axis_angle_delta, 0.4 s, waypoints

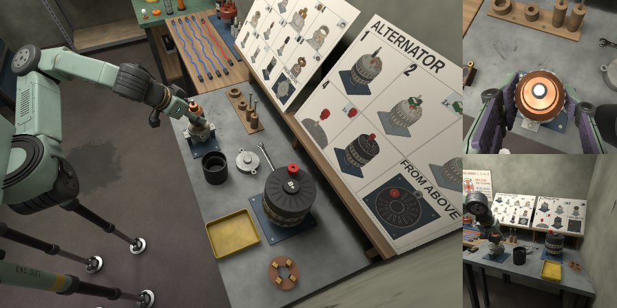R 626 146 134, 54 20 -82, 33 -94 -1, 51. Base. Camera 562 -398 679, 17 54 -82, 93 -35 -4

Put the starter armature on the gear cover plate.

position: -0.1 0.0 -0.1; rotation: -0.81 -0.59 0.00 0.3; gripper: 3.8
base: 0.0 0.0 0.0
